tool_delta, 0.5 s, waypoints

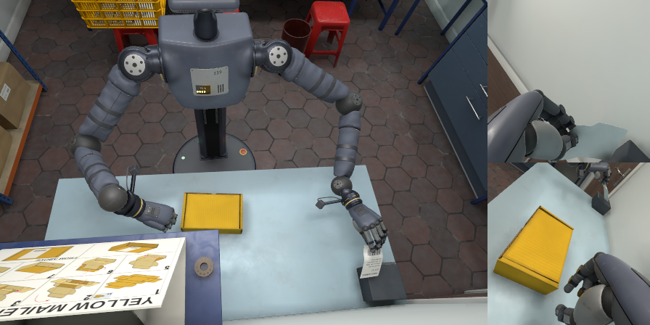R -202 930 259, 0 100 0, 99 0 -14, 10, tips 15 29 124, 15 64 125, 6 44 74, -10 40 66, -22 39 60. L 470 907 171, 40 45 -80, -2 88 48, 0, tips 15 -43 124, 21 -55 125, 4 -52 125, -12 -47 121, -28 -50 109. Base. Camera 1071, 5 89 46, 100 -6 0

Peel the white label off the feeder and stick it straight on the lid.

R500500500500500500501t500500500i500500500m499500500r500500500l500500500 L589513426501502500500t501486494i499509496m501504498r500500500l500500500 B500500500
